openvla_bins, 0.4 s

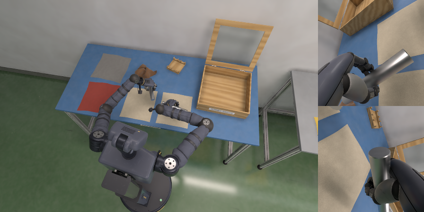R 112 23 1516, 50 47 72, 16 -87 46, 0, tips 15 42 123, 20 50 124, 5 48 122, -12 59 120, -27 60 108. L -70 -135 1621, 1 36 93, -97 21 -7, 25, tips 15 -30 124, 24 -68 125, 6 -70 125, -10 -43 56, -22 -42 51. Base. Camera 2341, -4 -47 -88

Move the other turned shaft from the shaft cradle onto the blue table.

130 130 145 129 126 127 0 128 128 128 128 128 128 128 128 128 128 128 128 128 128 128 109 136 121 126 106 85 27 128 128 128 128 128 128 128 128 128 128 128 128 128 128 128 128 128 128
